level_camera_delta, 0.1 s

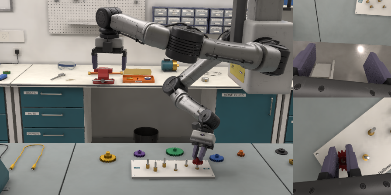R 230 672 1416, -32 72 -62, -89 -1 46, 17. L -129 279 1334, 0 100 0, 100 0 -7, 94. Camera 746, 1 29 96, 100 -2 0

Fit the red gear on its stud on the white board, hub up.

R500505500500500500483 L500500500
